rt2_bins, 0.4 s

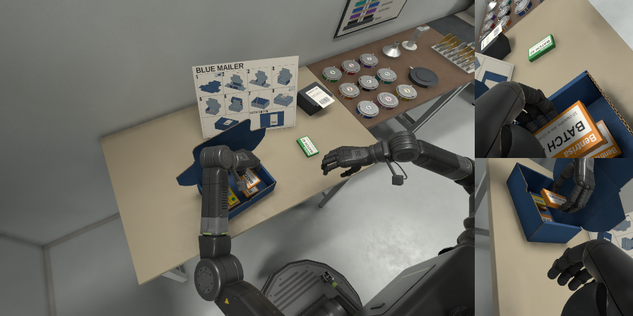R 403 -214 127, 11 13 -99, 63 76 17, 50, tips 15 14 124, 21 79 126, 4 79 125, -12 80 122, -28 82 110. L 571 44 104, 0 0 -100, -4 100 0, 50, tips 15 -14 124, 22 -79 125, 3 -79 125, -12 -78 122, -28 -76 109. Base. Camera 265 290 885, 42 -28 -86, -54 -84 1

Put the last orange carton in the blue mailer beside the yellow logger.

0 128 128 128 128 128 128 123 128 128 128 128 128 128 128 128 128 128 128 128 128 128 128 128 128 84 128 128 128 160 128 128 128 128 128 128 128 128 128 128 128 128 128 128 128 128 128 128
